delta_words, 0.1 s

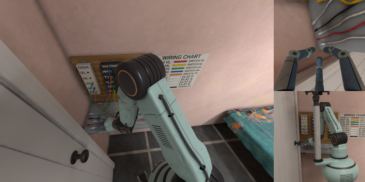R -249 617 308, -80 54 26, 29 73 -62, 26, tips 0 -21 147, 18 11 147, -19 11 147. Base. Head -25 43. Camera 1544, 0 69 73, 100 0 0

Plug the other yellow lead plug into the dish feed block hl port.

R left 29 down 20 away 25 tipaway 6 ccw 2 tipright 6 open 1t500500500i500500500m500500500 B500500500
